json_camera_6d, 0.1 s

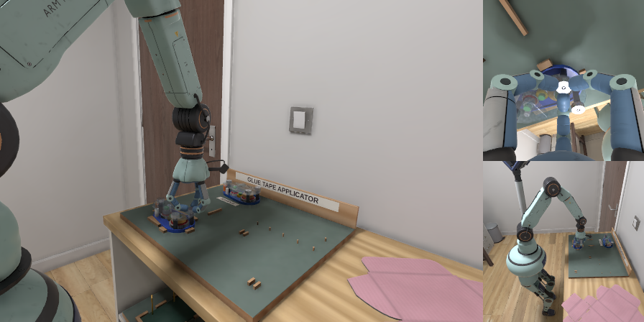R -136 135 701, -5 98 22, -19 20 -96, 16, tips 0 -16 132, 14 8 132, -14 8 132. Base. Camera 357, 4 -97 -23
{"arm": {"position": [-0.136, 0.135, 0.701], "rotation": [0.980, 0.086, -0.179, -0.193, 0.204, -0.960], "gripper": 0.016, "thumb": [0.000, -0.016, 0.132], "index": [0.014, 0.008, 0.132], "middle": [-0.014, 0.008, 0.132]}, "base": [0.000, 0.000, 0.000]}

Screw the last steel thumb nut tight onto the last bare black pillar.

{"arm": {"position": [-0.136, 0.135, 0.701], "rotation": [0.995, 0.064, -0.080, -0.092, 0.211, -0.973], "gripper": 0.016, "thumb": [0.000, -0.017, 0.132], "index": [0.015, 0.008, 0.132], "middle": [-0.014, 0.008, 0.132]}, "base": [0.000, 0.000, 0.000]}
